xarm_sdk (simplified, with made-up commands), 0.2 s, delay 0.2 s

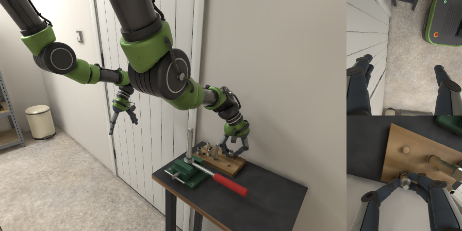R 602 -294 41, 9 4 -100, -33 94 1, 13, tips 0 -15 145, 12 16 146, -12 14 147. L 477 221 44, 0 0 -100, -100 0 0, 126, tips 0 75 145, 12 -74 147, -12 -74 147. Base. Camera -61 -494 485, 73 55 -40, 61 -80 1
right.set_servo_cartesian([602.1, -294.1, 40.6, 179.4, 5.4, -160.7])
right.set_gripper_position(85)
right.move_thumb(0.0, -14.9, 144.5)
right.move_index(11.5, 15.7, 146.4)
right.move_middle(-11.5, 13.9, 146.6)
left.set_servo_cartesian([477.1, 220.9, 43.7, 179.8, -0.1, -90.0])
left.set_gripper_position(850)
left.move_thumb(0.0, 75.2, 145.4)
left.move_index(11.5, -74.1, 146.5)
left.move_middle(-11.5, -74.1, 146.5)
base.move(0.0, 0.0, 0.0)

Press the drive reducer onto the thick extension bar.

right.set_servo_cartesian([597.9, -291.3, 71.5, 179.4, 5.3, -158.2])
right.set_gripper_position(0)
right.move_thumb(0.0, -0.3, 138.0)
right.move_index(11.5, 3.1, 141.5)
right.move_middle(-11.5, 0.9, 141.6)
left.set_servo_cartesian([477.1, 221.0, 43.6, 179.9, 0.0, -90.0])
